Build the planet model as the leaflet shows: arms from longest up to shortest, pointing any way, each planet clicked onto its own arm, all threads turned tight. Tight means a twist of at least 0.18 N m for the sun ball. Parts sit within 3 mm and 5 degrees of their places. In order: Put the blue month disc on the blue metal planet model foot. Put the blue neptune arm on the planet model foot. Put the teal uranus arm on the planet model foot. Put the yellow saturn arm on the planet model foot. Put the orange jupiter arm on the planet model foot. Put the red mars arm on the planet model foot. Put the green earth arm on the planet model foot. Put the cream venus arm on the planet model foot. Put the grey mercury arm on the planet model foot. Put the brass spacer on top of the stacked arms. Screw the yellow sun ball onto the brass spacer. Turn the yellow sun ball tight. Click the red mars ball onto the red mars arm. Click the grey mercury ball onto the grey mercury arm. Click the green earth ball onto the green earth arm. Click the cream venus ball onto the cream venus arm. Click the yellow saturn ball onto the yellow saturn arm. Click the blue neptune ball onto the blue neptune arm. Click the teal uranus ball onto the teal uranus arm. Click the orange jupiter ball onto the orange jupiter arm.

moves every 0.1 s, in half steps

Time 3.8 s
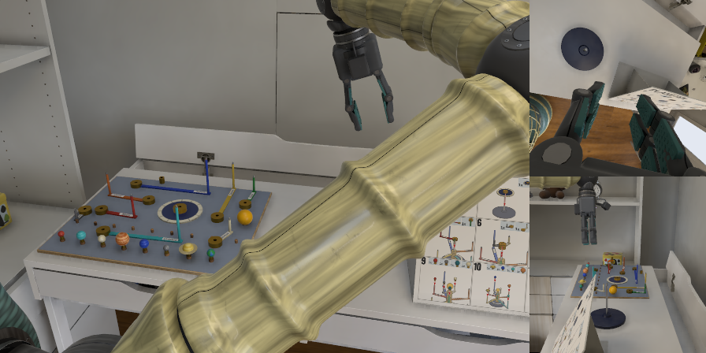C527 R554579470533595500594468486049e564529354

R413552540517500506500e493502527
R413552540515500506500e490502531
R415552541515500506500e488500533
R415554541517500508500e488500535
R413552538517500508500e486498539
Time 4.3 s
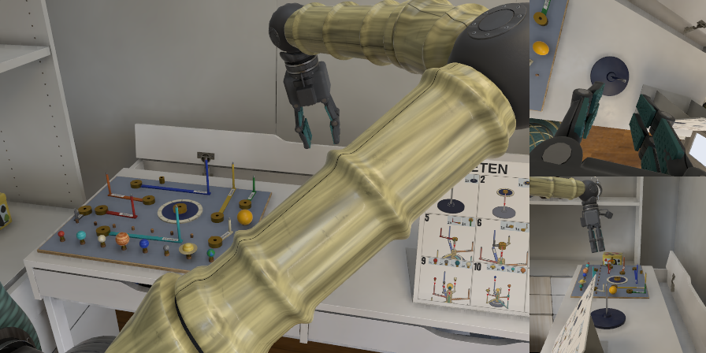C527 R529595482528595515595475481049e560528363

R413552538517500506500e481498542
R413552540518500504500e477498546
R415552541517500506500e474500547
R415552541515500506500e472498551
R415552541515500506500e470498555
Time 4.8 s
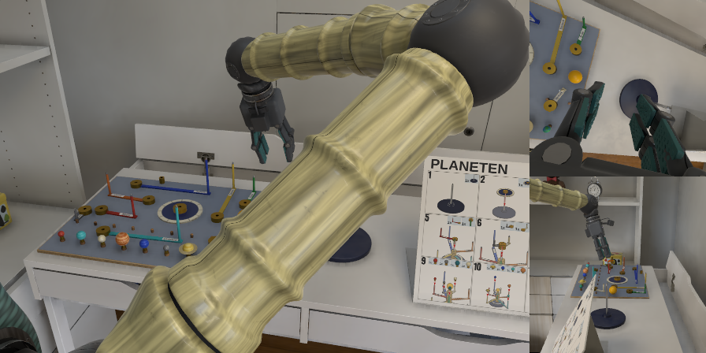C527 R508608492524593527596482477049e553527376

R413552540517500506500e465498556
R413552540518500504500e461500556
R415552541518500504500e457502559
R415552541518500504500e455504561
R415550541518500504500e451504563
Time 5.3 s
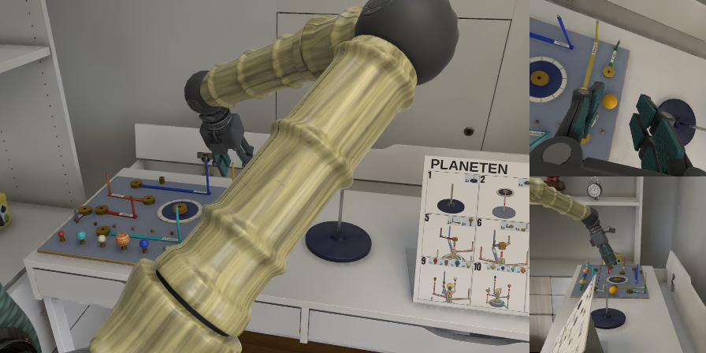C527 R485622502521589540596489474049e541527393

R413552540517500506500e446508566
R413552540517500506500e444512566
R415552541516498504500e442516568
R415552541516498502500e438520567
R415550541516500504500e436524567
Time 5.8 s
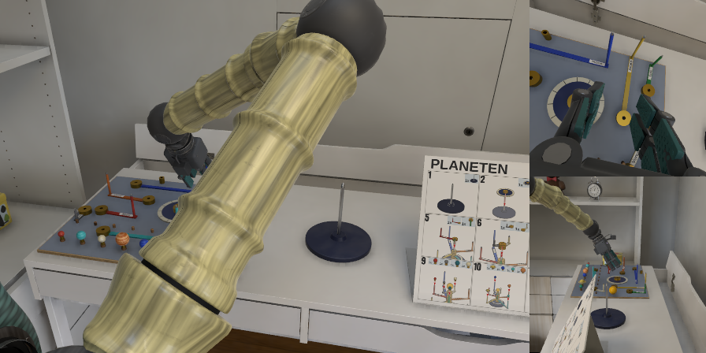C527 R459638514518582554596497473049e525530411

R419548537514500504500e438528563
R436538529e450524549
R456526519e464518534
R479510512
R494504503502500500500
